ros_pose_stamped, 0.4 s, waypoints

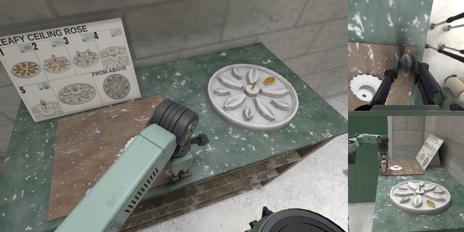R 478 95 35, 0 0 -100, -100 -8 0, 29. Base. Camera 296 145 553, 57 -15 -80, -29 -96 -2
pose: {position: {x: 0.4775, y: 0.0954, z: 0.0347}, orientation: {x: -0.734, y: 0.680, z: 0.001, w: 0.001}}
gripper: {position: 0.0294}
base: {forward: 0.0000, left: 0.0000, turn_left: 0.000}

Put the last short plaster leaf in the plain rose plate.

pose: {position: {x: 0.4775, y: 0.0954, z: 0.0462}, orientation: {x: -0.732, y: 0.682, z: 0.000, w: 0.002}}
gripper: {position: 0.0011}
base: {forward: -0.0005, left: 0.0004, turn_left: 0.000}
